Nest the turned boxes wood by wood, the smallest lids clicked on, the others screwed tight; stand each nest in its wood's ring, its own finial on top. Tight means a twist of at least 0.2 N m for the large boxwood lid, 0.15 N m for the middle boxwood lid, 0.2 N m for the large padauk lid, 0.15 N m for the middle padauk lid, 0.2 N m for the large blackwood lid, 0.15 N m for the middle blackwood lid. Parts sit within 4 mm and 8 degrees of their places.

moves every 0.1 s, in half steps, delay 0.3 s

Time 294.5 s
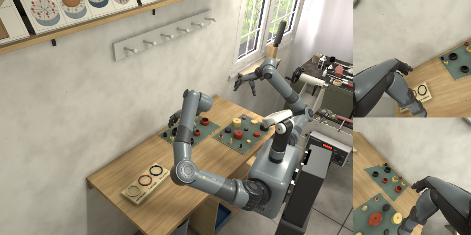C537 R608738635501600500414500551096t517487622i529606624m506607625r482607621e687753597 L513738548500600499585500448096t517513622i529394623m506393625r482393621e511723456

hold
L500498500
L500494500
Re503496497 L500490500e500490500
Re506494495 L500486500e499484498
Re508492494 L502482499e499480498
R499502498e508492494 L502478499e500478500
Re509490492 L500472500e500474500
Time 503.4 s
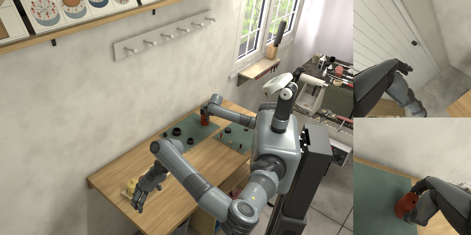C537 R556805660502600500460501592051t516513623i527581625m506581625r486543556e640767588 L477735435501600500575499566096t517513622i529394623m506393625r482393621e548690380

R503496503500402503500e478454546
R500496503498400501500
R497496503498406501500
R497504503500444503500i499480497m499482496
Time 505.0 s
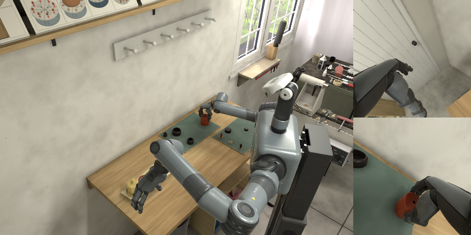C537 R556805660500600501442499581051t516514623i527581625m506581625r486543556e646762590 L476735435501600500575499566096t517513622i529394623m506393625r482393621e548690380

R498514501499516498500
R497516500499532498500
R497518500497538500500
R497520500496538498500
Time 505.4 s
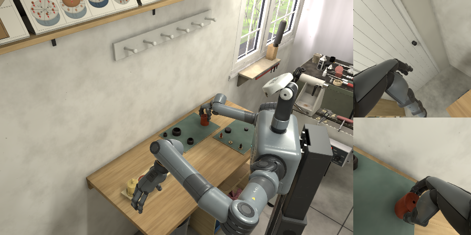C537 R556805660500600502447499585051t515514623i527581625m506581625r486543556e644763590 L477735435501600500575499566096t517513622i529394623m506393625r482393621e548690380

R497522500496538498500
R499524498497538497500t508538489i499480496m499481495
R500524500497538497500
R500526500496536498500t506538490m500480495
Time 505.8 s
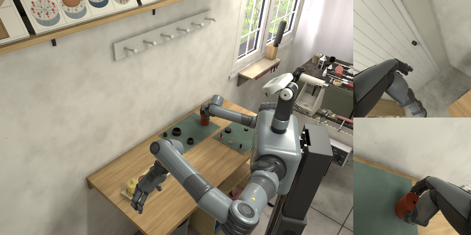C537 R555805660500600502470499595051t514514623i527581625m506581625r486543556e639768588 L476735435501600500575499566096t517513622i529394623m506393625r482393621e548690380

R500526500497528500500
R500526500497520500500
R501502504499494498500
hold
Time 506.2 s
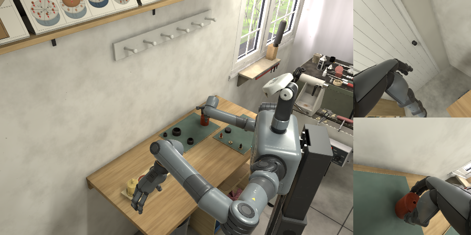C537 R555806660501600502498498600050t511514623i527580624m506581624r486543556e630771586 L476735435501600500575499566096t517513622i529394623m506393625r482393621e548690380

R498506504
hold
Rt505539490m500481495
R500498503
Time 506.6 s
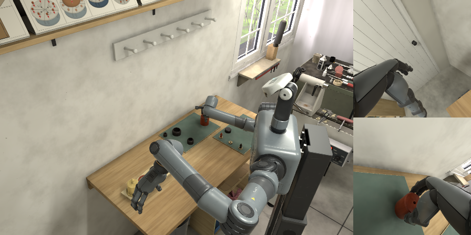C537 R555805661501600502496498600051t513513623i527580624m506581625r486543556e631771586 L476735435501600500575499566096t517513622i529394623m506393625r482393621e548690380

R501480502
R501472502
R500480500
hold
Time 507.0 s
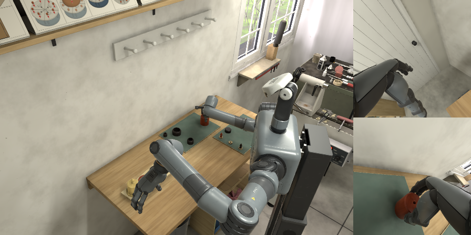C537 R555805661502600502497498600051t512513623i527580624m506581625r486543556e631771587 L476735435501600500575499566096t517513622i529394623m506393625r482393621e548690380

hold
hold
Rt504538490i499481497
hold
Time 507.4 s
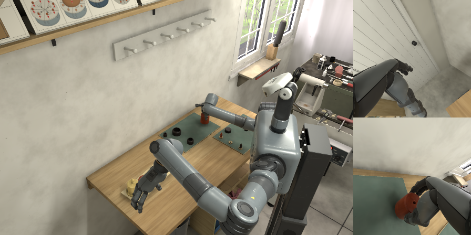C537 R555801661501600502497498600050t512513623i527580624m506581625r486543556e631771587 L476735435501600500575499566096t517513622i529394623m506393625r482393621e548690380

hold
hold
hold
R500474500
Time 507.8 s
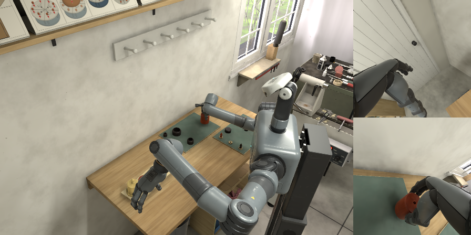C537 R555802661501600502497498600050t510513623i527580624m506581625r486543556e631771587 L476735435501600500575499566096t517513622i529394623m506393625r482393621e548690380

R501442502500496500500
R501408502498484501500e510478525
R496388493498472501500
R476400461500464500500
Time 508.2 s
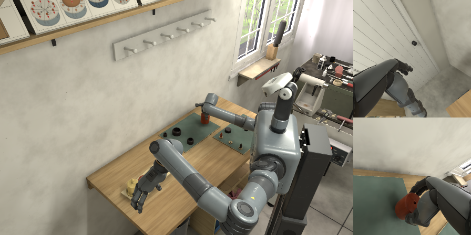C537 R555800661501600502497498600050t510514623i527580624m506581625r486543556e631770588 L476735435501600500575499566096t517513622i529394623m506393625r482393621e548690380

R450430430500462500500
R433462408500462500500
R425484399500462500500e486502501
R424496394500462500500e483502501
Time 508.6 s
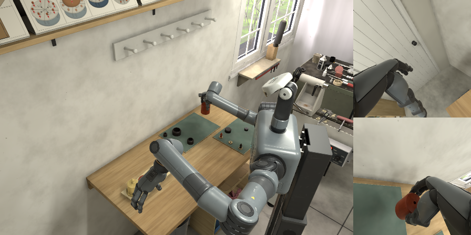C537 R553779657500600502479499598050t510514623i527580624m506581625r486543556e632766593 L476735436501600500575499566096t517513622i529394623m506393625r482393621e548690380

R426498393498462501500e473504502
R426498393498462501500e466506502
R424498394498462501500e458504503
R424498394498464501500e453502502
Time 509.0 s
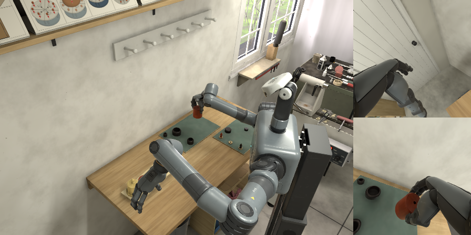C537 R535774633501600502448498586050t510514623i527580624m506581625r486543556e627766593 L476735435501600500575499566096t517513622i529394623m506393625r482393621e548690380

R424498394498462501500
R423498393498462501500
R424498391498462501500
R426498393498462501500
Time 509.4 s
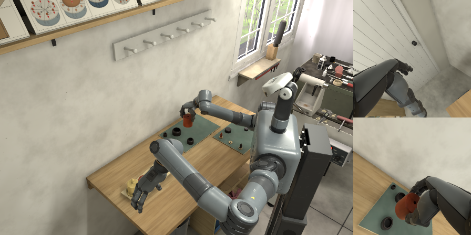C537 R521774612500600502429499570050t510514623i527580624m506581625r486543556e619767594 L476735435501600500575499566096t517513622i529394623m506393625r482393621e548690380

R426498393498462501500
R426498393498462501500
R424496394500462500500
R424498394500462500500
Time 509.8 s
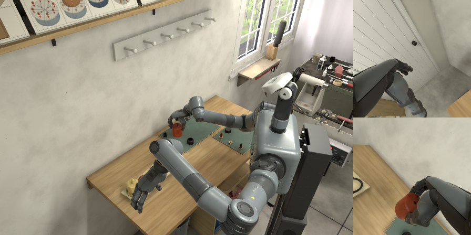C537 R503774586500600501410499544050t510514623i527580624m506581625r486543556e601767592 L476735435501600500575499566096t517513622i529394623m506393625r482393621e548690380

R424498391498462501500
R424498391498462501500
R426498393498462501500
R426504393498462501500
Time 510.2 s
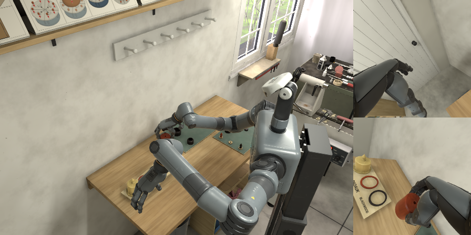C537 R488774565500600502402500520050t510514623i527580624m506581625r486543556e588765588 L476735435501600500575499566096t517513622i529394623m506393625r482393621e548690380

R429518398498462501500
R447556422498464501500
R468588454498466501500
R486588480498472501500
